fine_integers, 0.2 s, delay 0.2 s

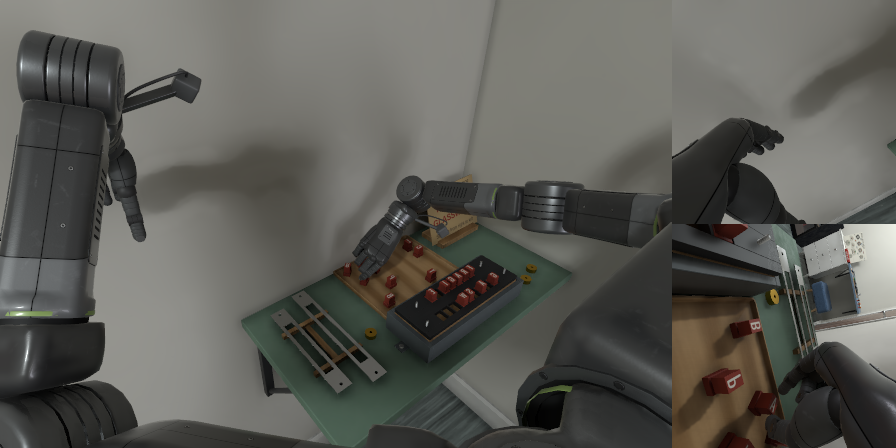R 591 -183 44, 41 22 -88, -48 88 0, 14, tips 15 26 124, 15 67 126, 6 43 74, -10 40 66, -21 39 60. L 556 288 414, 0 0 -100, -100 0 0, 96, tips 15 12 123, 21 -106 124, 4 -106 125, -13 -107 122, -28 -104 102. Base. Camera 18 349 704, 66 -51 -56, -61 -79 0
59109,-18298,4394,-6573,25806,1617,1388,1528,2637,12423,1534,6714,12564,618,4336,7393,-990,4030,6632,-2099,3922,5962,55561,28762,41354,22206,-22214,30,9600,1508,1200,12308,2107,-10565,12424,401,-10618,12530,-1251,-10691,12154,-2811,-10437,10222,0,0,0

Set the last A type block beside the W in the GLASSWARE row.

59075,-18252,3004,-6685,25793,1651,1360,1525,2648,12423,1522,6688,12558,660,4364,7451,-993,4038,6565,-2069,3926,5978,55585,28786,41341,22202,-22212,32,9600,1508,1200,12308,2107,-10565,12424,401,-10618,12530,-1251,-10691,12154,-2811,-10437,10222,0,-6,1
